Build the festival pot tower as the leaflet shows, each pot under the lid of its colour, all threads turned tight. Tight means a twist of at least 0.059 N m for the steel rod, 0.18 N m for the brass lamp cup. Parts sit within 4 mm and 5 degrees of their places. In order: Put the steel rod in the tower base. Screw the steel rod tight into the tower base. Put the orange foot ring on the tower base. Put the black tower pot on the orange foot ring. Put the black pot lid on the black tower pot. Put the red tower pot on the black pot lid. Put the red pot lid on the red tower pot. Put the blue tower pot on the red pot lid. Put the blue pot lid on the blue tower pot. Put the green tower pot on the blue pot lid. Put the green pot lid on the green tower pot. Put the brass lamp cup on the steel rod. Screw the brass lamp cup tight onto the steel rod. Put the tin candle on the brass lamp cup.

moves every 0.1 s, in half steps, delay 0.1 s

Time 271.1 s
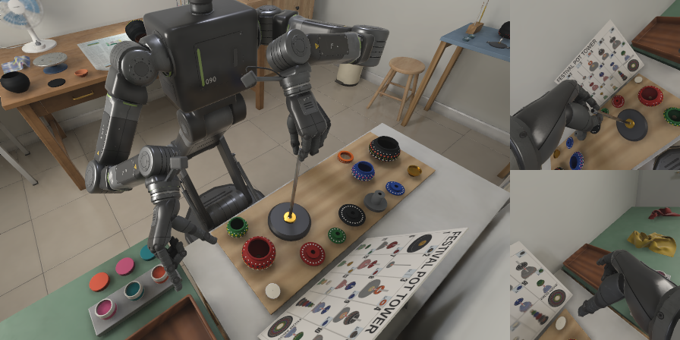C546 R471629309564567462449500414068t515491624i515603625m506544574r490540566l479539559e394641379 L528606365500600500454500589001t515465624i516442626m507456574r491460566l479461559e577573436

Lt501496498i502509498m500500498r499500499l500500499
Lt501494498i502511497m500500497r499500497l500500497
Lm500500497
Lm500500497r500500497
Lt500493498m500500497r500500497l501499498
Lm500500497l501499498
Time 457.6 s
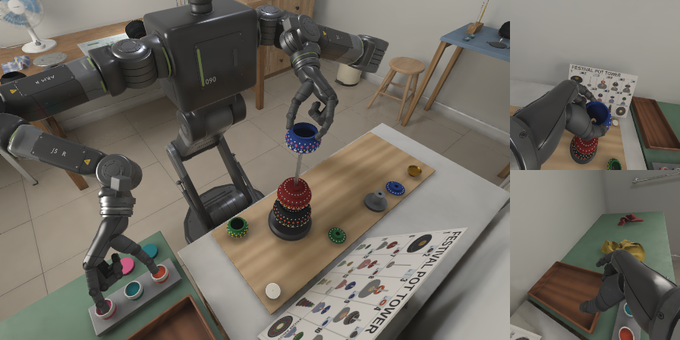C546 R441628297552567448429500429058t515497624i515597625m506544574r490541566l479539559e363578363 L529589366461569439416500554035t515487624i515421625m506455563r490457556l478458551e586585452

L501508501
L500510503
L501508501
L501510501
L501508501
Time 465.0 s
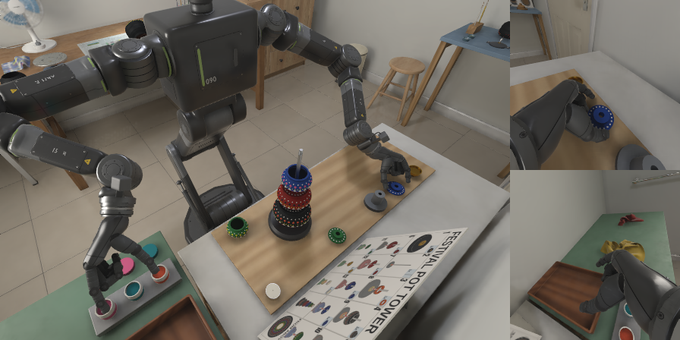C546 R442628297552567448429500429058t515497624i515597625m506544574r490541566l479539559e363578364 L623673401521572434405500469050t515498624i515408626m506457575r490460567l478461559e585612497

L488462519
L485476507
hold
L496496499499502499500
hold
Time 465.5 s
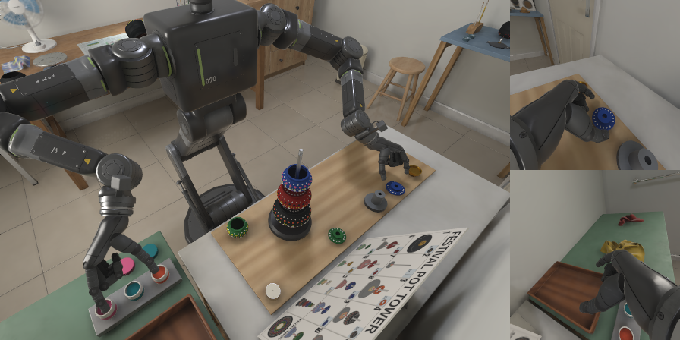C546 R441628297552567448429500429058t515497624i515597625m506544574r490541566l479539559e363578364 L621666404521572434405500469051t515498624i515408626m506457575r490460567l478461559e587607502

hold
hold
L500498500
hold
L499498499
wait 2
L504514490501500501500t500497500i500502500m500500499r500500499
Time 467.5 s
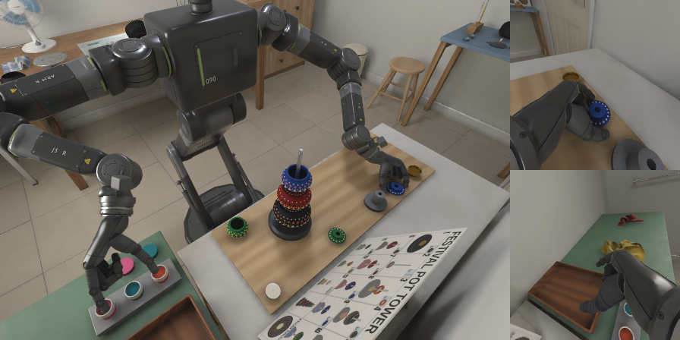C546 R441628297552567448429500429058t515497624i515597625m506544574r490541566l479539559e363578364 L622677398521572434405500470049t516497625i515410626m506457574r490460566l478461560e584614494

Li500505500m500500497r500500497l501500497
L501500501t499504500i499496500m500500502r500500502l500500501
Lt498508500i499493500r500500502
Lt498509499i499492499
Lt499507499i500495499r500500501l500500501
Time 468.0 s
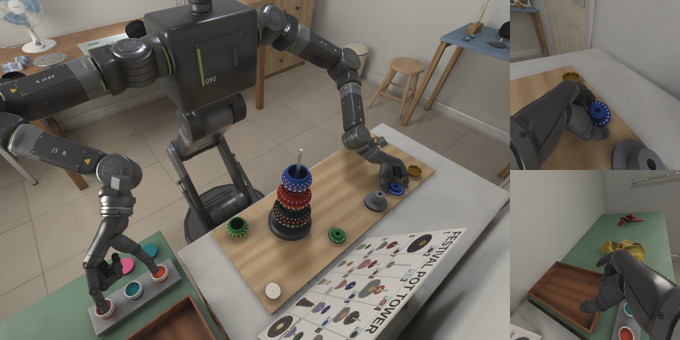C546 R441628297552567448429500429058t515497624i515597625m506544574r490541566l479539559e363578364 L622677398521572434405500470049t516497625i515409626m506457574r490460565l479461559e584614494

Lt499504499i500499499
L500494503t498504500
L497482509
L495468517t499500500
L495458523t501497501i500500501
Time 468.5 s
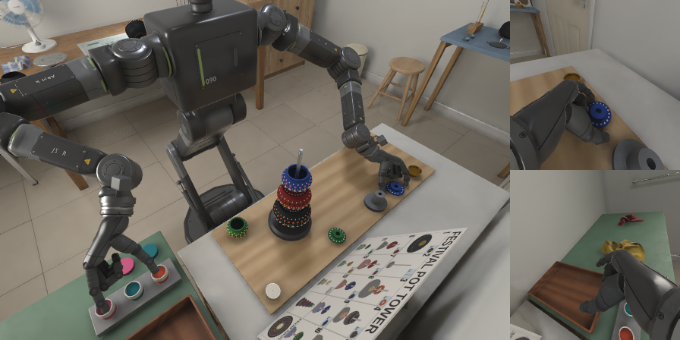C546 R442628297552567448429500429058t515497624i515597625m506544574r490541566l479539559e363578364 L622675399521572434405500470055t514503624i515408625m506456574r490460566l479461560e585613495

L494456524
L493460521t501497500
L495470514
L499484507
hold
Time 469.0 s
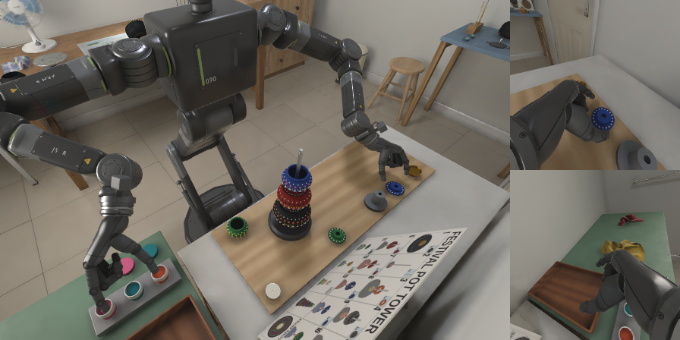C546 R441628297552567448429500429058t515497624i515597625m506544574r490541566l479539559e363578364 L620666403521572434405500470051t515498624i515408626m506456574r490460566l479461560e586609501

hold
L503516494t500499500
L505530486i500501500
L507540481
L508538480e496518472
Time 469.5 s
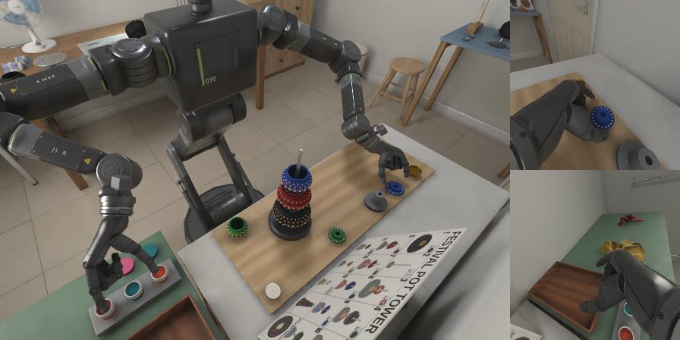C546 R441628297552567448429500429058t515497624i515597625m506544574r490541566l479539559e363578364 L621671401521572434405500470050t515498624i515409626m506456574r490460566l479461560e585611499

L507536481
L505530483
L504518490
hold
hold
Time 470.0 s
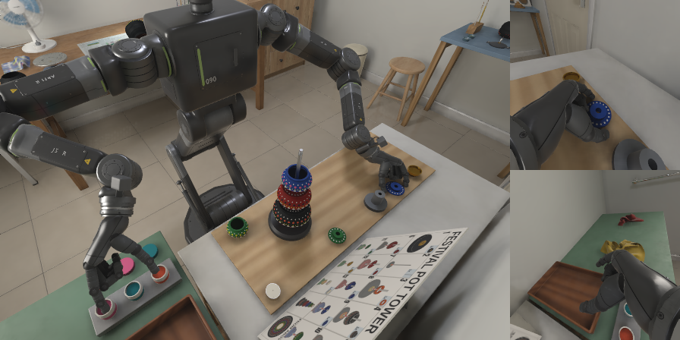C546 R441628297552567448429500429058t515497624i515597625m506544574r490541566l479539559e363578364 L622677398521572434405500470050t515498624i515409626m506456574r490460566l479461560e584614495

hold
L499500499t500494500i500504500
L497500497
hold
Lt499495500i500504500
Lt499495500i500504500
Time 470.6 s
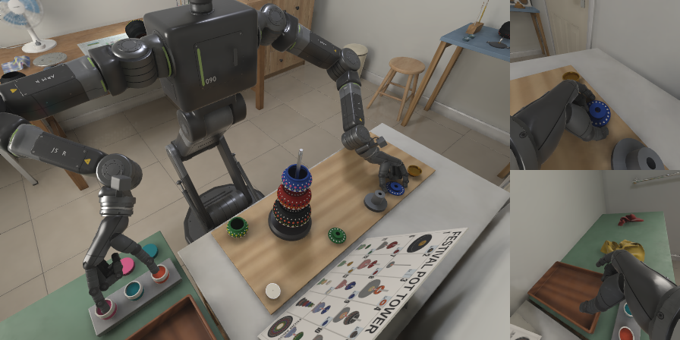C546 R441628297552567448429500429058t515497624i515597625m506544574r490541566l479539559e363578364 L622677398521572434405500470043t516493624i515412626m506456574r490460566l479461560e584614494

Lt499495500i500504500
Lt499495500i500504500
Li500499500
Lt499499500i500502500
Lt499495500i500507500m500500498r500500498l500500498
Lt499494500m500500497r500500497
Li500508500m500500497l501500497
Lt499493500m500500497r500500497
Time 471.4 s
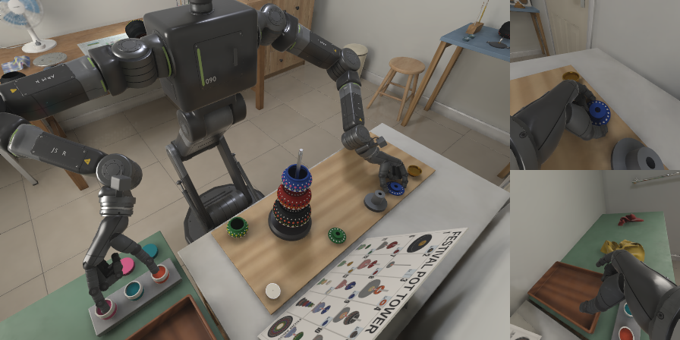C546 R441628297552567448429500429058t515497624i515597625m506544574r490541566l479539559e363578364 L622677398521572434405500470038t516489624i515416626m506456572r490460564l478461558e584614494

L500490500m500500497r500500497l501499498
L500472500t500492499m500500497l500500498
L499450499m500500497r500500497l500500498
L494436497
L479428493499506501500m500500497r500499498l500499498e513468515
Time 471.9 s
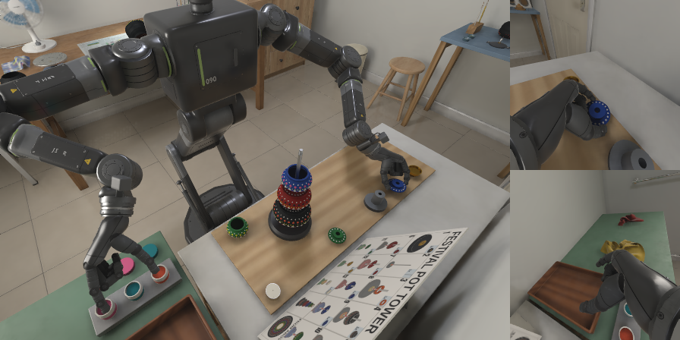C546 R442628297552567448429500429058t515497624i515597625m506544574r490541566l479539559e363578364 L621669397521572434405500470037t515488624i515416626m506456567r491460560l479460554e586611496

L460422487499512501500e513466512
L443420482500520500500e513464512
L426418474500524500500m500499499r499499499l500499499
L420418471500526500500
L416418470500526500500
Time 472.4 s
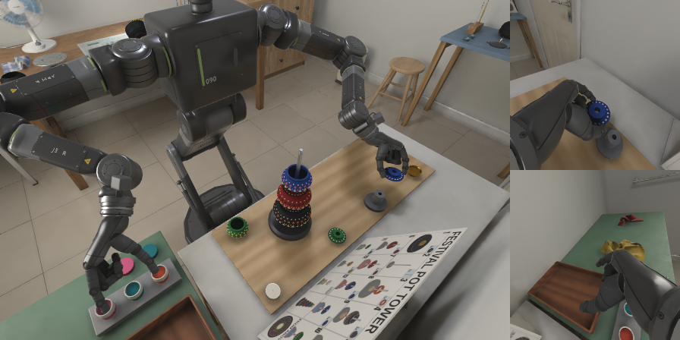C546 R442628297552567448429500429058t515497624i515597625m506544574r490541566l479539559e363578364 L609652393512572432401500483037t515488624i515416626m506456565r490459558l478459553e588605498

L419418469500526500500
L419420469500526500500
L419420469500528500500e509478479
L417418471500528500500e511476474
L417418471500526500500e510476466
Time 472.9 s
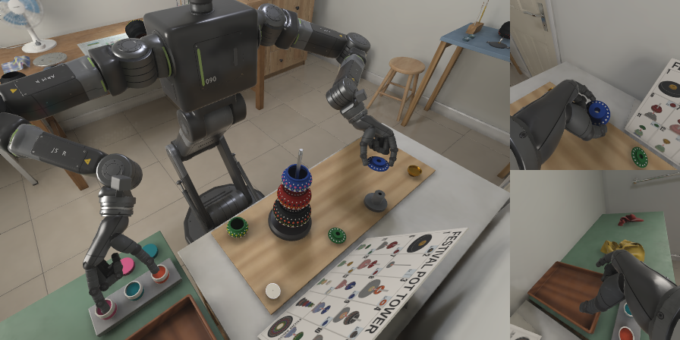C546 R441628297552567448429500429058t515497624i515597625m506544574r490541566l479539559e363578364 L586631385495572431400500507037t515488624i515416626m506455564r490459558l478459552e590600494

L416418470500526500500e509480459
L419418469500526500500e509478453
L417420468500528500500e507476449
L419420469499528501500
L419418469499526501500
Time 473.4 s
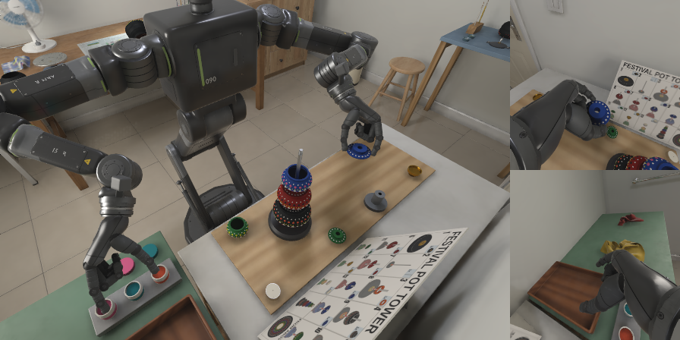C546 R441628297552567448429500429058t515497624i515597625m506544574r490541566l479539559e363578363 L567614379482572433404500526037t515488624i515416626m506455564r490459558l478459552e592595485

L419424469500526500500
L416434470500524500500
L417452471500522500500e491476428
L420470471500518500500e488482431
L424484472500516500500e484490432
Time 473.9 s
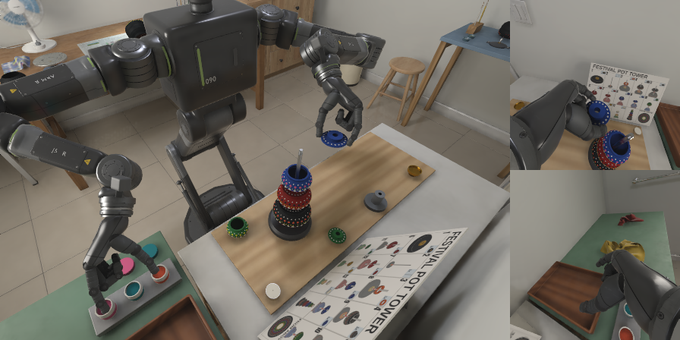C546 R441628297552567448429500429058t515497624i515597625m506544574r490541566l479539559e363578363 L547599372469572438411500545037t515488624i515416626m506455564r490459558l478459552e591590469

L424496472500514503500e479500433
L433502478500510503500e479502441
L446502482499508501500
L466500490
L484500496500504500500t502493500r500499499
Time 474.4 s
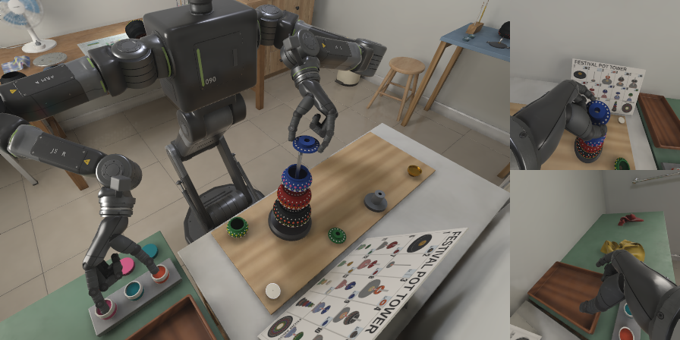C546 R441628296552567448429500429058t515497624i515597625m506544574r490541566l479539559e363578364 L530598366463572441415500553037t515488624i515416626m506455564r490459558l478459552e586589454

L497498503500502500500
L503498503
hold
hold
L499500501504500498500
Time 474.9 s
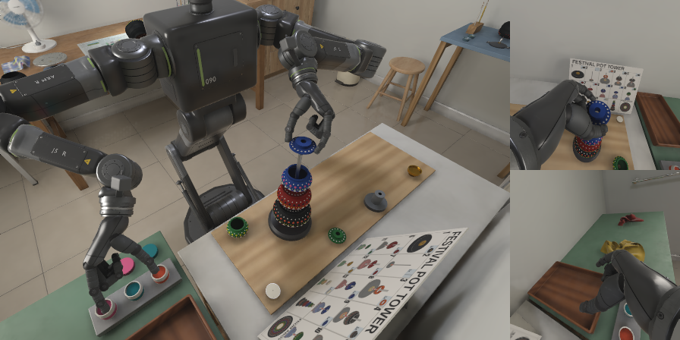C546 R442628297552567448429500429058t515497624i515597625m506544574r490541566l479539559e363578363 L529598365463572442416500554037t516488624i515416626m506455564r490458557l478459552e586589452

L499500501508500497500
L499502501
L501506501
L502510504
L502510504t500493500
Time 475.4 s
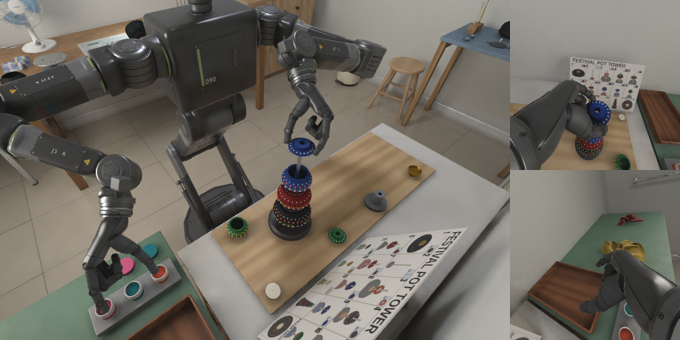C546 R441628296552567448429500429058t515497624i515597625m506544574r490541566l479539559e363578363 L529600365464575445416499554037t516488624i515416626m506455564r490458557l478459552e585589451

L501508501
L501508501
L501506501
hold
hold
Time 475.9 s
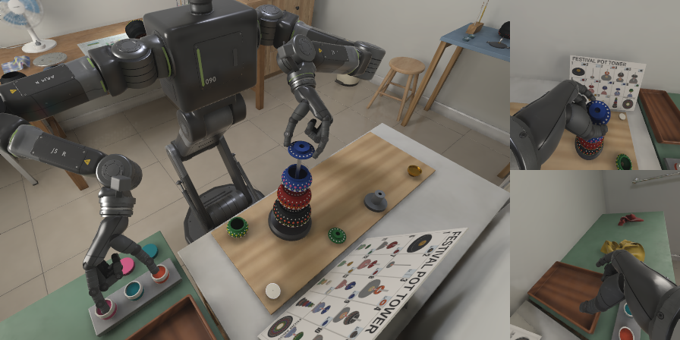C546 R441628297552567448429500429058t515497624i515597625m506544574r490541566l479539559e363578363 L529602365464575444416499554037t516488625i515417626m506455564r490458557l478459552e585590451

Lt500493499i501507499
Lt499495499i500509499
Lt499496499
Lt499496500i500509500
L503492511t500499500i501506500m500500501r500500501
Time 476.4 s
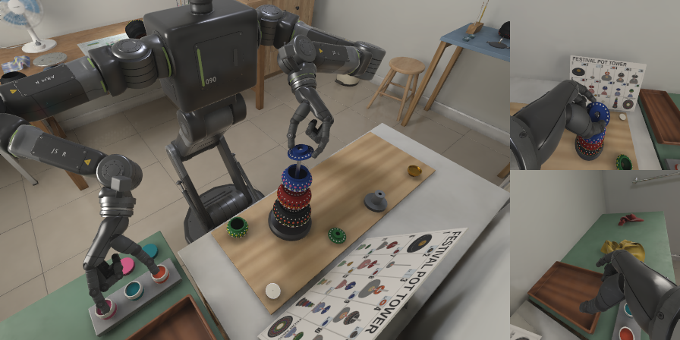C546 R442628296552567448429500429058t515497624i515597625m506544574r490541566l479539559e363578363 L529602365464575444416499554026t516479624i515421625m506455564r490458557l478459552e585590452

L511484527t500507501i501499500m500501504r500500503l501502502
L524470548t499517501i500490500m500502508r500501504l500501503
L537456563t500519500i500485500m500501508r500502507l501502506e528472563
L546444571m500500506l500501505
L546434571t500506499r500501505
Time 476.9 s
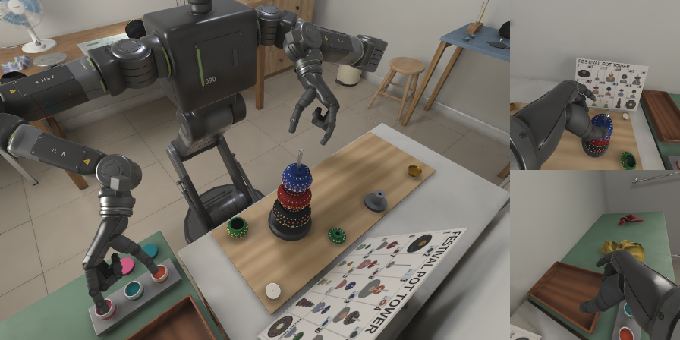C546 R441628297552567448429500429058t515497624i515597625m506544574r490541566l479539559e363578363 L534596374464575444416499554046t515495625i515410626m506457573r490460563l479461557e588587458

L538438561r500500502l500500502
L527450545
L516470526
L507486513
L504496504
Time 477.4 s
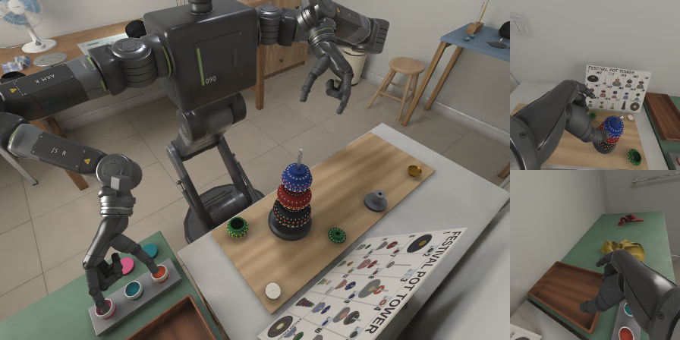C546 R441628297552567448429500429058t515497624i515597625m506544574r490541566l479539559e363578363 L541584385464575444416499554051t515498624i515408626m506457574r490460566l479461560e593580472

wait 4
L503498503
hold
hold
hold
L484504493t500493501i500504500
L466510484497500500500
L437518470496500502500t500494500i500504500
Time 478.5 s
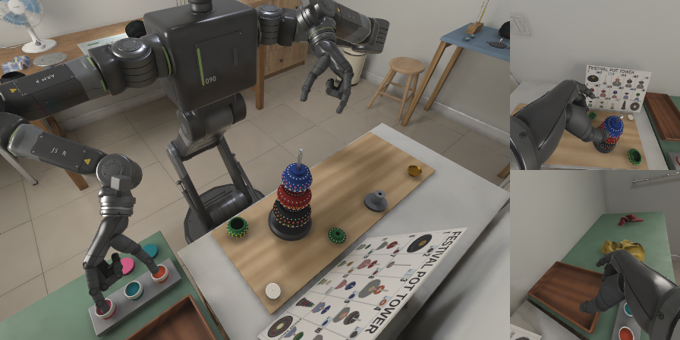C546 R441628297552567448429500429058t515497624i515597625m506544574r490541566l479539559e363578363 L540585385464575444416499554047t515495624i515410626m506457574r490460566l479461560e593580472

L418526461494500503500i500504500e472508404
L403536454494500503500t500497500i500505500m500500499e462514389
L400546454494500503500t499500500i500501500m500499500e451520389
L406558457494500503500t500496500i500503500m500500499e445532401
L414572462494500503500t500501500i499500500m500500501e441542417
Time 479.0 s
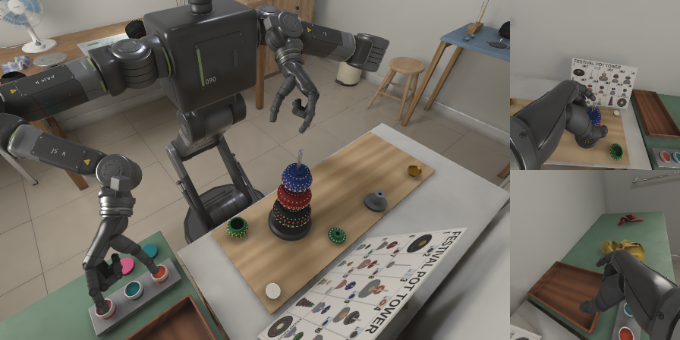C546 R441628296552567448429500429058t515497624i515597625m506544574r490541566l479539559e363578364 L518593375462572441416500554040t515490624i515415626m506456574r490460566l479461560e585583449

L424584466494500503500e448554436
L433596472i500499500e451560450
L446604476496500502500e458566468
L457612481e464568482
L469614487497500503500e467568497
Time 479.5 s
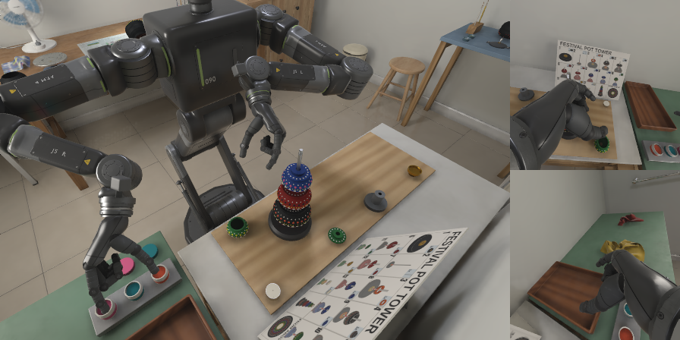C546 R441628297552567448429500429058t515497624i515597625m506544574r490541566l479539559e363578363 L501615367461569439416500554040t515491625i515415626m506456575r490460566l479461560e573596435

L474618489e473566505
L477620492499500501500
L477620492e467586523
L480612492499500501500e464588529
L481602493e461590538
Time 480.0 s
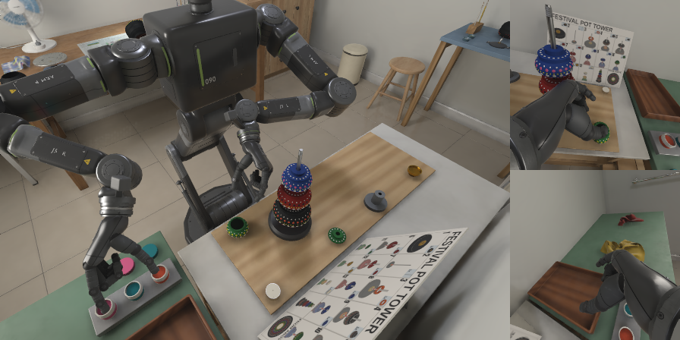C546 R441628297552567448429500429058t515497624i515597625m506544574r490541566l479539559e363578363 L495644364460568438416500554040t515491625i515415626m506456575r490460566l479461560e566613436

L487580496e468566530
L491554497e478540518
L499526499
hold
hold
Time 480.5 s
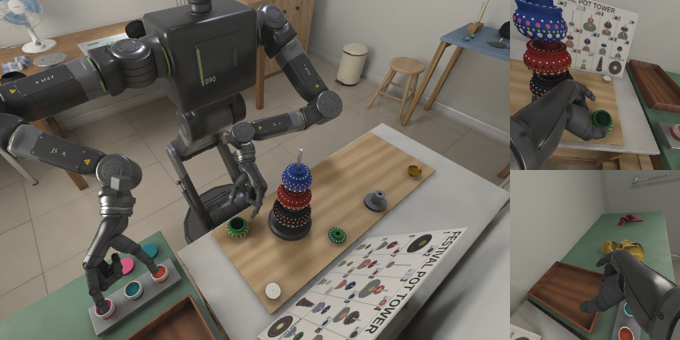C546 R441628297552567448429500429058t515497624i515597625m506544574r490541566l479539559e363578363 L492659363460567438416500554040t515491625i515415626m506456575r490460566l479461560e559627442

L501498501
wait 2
L496514493
L491528486497500500500t500495500i500504500m500500499r500500499l500500499
L487538482t500499500i500501500r500499500l501500500e472528504
L488538483t500496500i500504500r500500499e469534512
L490534485t500502500i500499500r500500501e470530508
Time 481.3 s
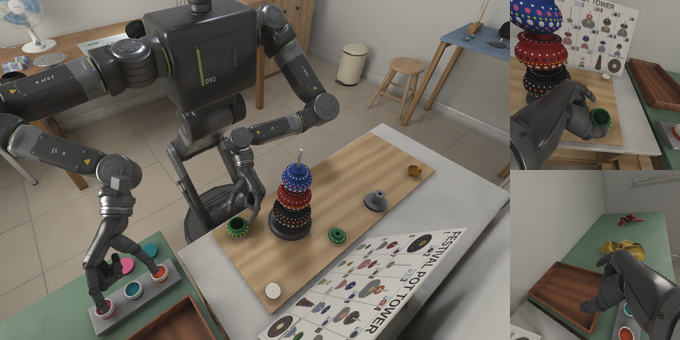C546 R441628297552567448429500429058t515497624i515597625m506544574r490541566l479539559e363578363 L490664360460567437416500554037t515489625i515417626m506456574r490459566l479461559e555631443

L493530487m500500501
L497518492
hold
hold
hold
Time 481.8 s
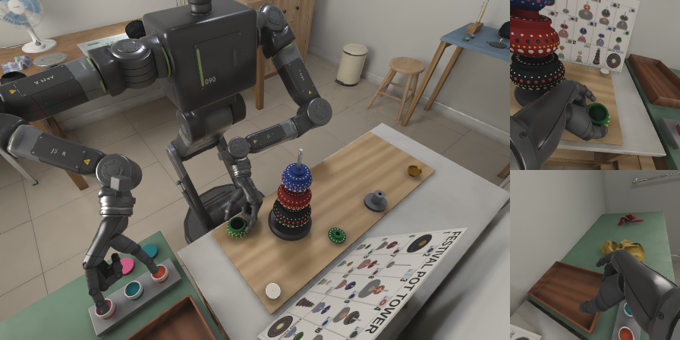C546 R441628297552567448429500429058t515497624i515597625m506544574r490541566l479539559e363578363 L489669357460567437416500554039t515490625i515417626m506456575r490460566l479461560e552633444

L499498501501500501500t500495500i500505500
L497498503
hold
Lt500496500i500505500
Li500505500
Lt500497500i500506500
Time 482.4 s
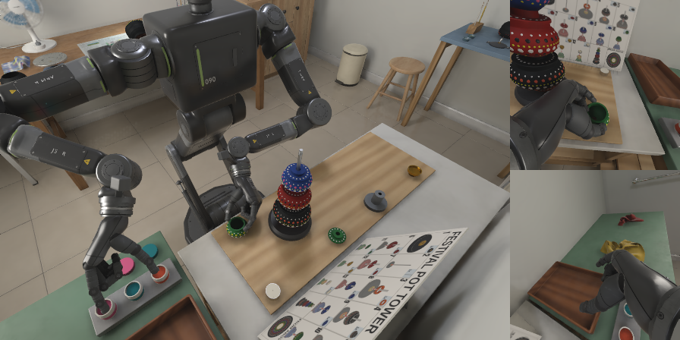C546 R441628297552567448429500429058t515497624i515597625m506544574r490541566l479539559e363578363 L488669358460567437416500554030t515485625i515423626m506456575r490460566l479461560e552634444

Lt500498500i500503500
Lt501492499i501508499m500500498r500500498l500500499
Lt501487498i501513498m500500497r500500497l500500497
Lt501485497i501514497m500500497
Lt501484498i501516497m500500497r500500497l501500497
Lm500500497r500500497l501499497
Lt501484498m500500497
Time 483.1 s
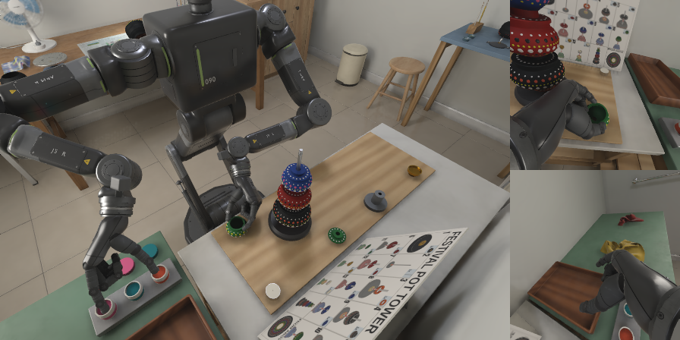C546 R441628297552567448429500429058t515497624i515597625m506544574r490541566l479539559e363578363 L488669358460567437416500554028t515483624i515425625m506456571r490460563l479461556e552634444

L500488500m500500497r500500497l500500498
L501470501m500500497r500500497l500500498
L501448501e508482486
L504434501m500500497r500499497l500499498e512476481
L510418501e516470480
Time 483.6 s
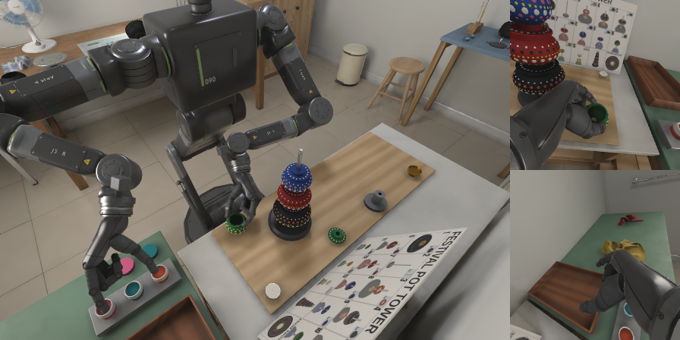C546 R441628297552567448429500429058t515497624i515597625m506544574r490541566l479539559e363578363 L488663358460567438416500554028t515483625i514425625m506456566r490460559l479460553e553632443

L516408504e521468481
L526396505t500484497m500499498r499499499l500499499e528460482
L531386508e529454481
L536382509e531448482
L536380509t501485497r500498499e528446480
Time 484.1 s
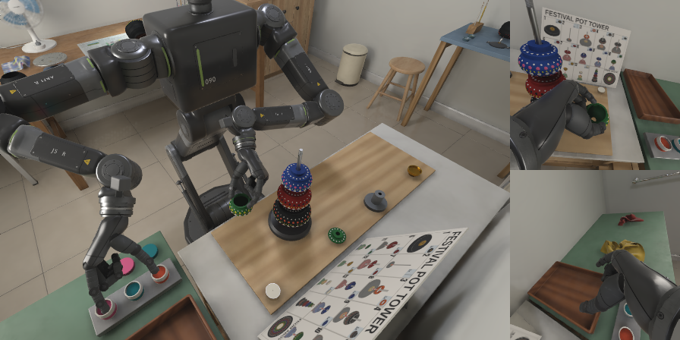C546 R441628297552567448429500429058t515497624i515597625m506544574r490541566l479539559e363578363 L493639359460567437416500554028t514483624i514425625m506455563r490458557l478459551e559624438

L537378508e525442480
L537378508e522442480
L536380509e522438480
L536380509e519436480
L540384510e529420487
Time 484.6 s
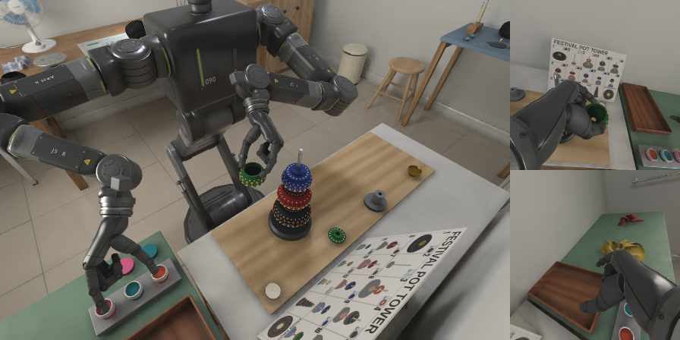C546 R441628297552567448429500429058t515497624i515597625m506544574r490541566l479539559e363578363 L501611360460567438416499554028t514483624i514425625m506455563r490457556l478459551e566610434

L548390510e538410500
L560412513e544426520
L571442515
L578472519
L584490519
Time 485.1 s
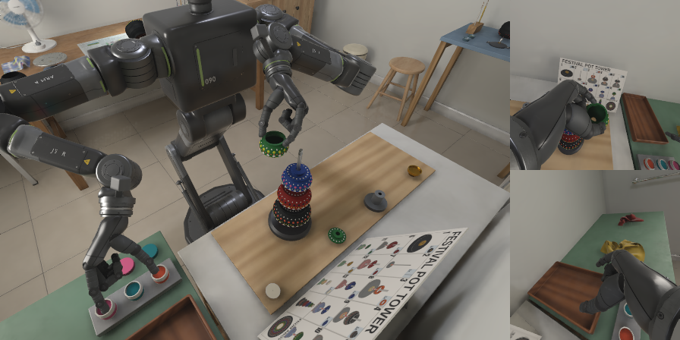C546 R441628297552567448429500429058t515497624i515597625m506544574r490541566l479539559e363578363 L515590363460567438416499554028t514483624i514425625m506455563r490457556l478459551e575594437

L575500517
L561502514
L538500509
L519500507
hold
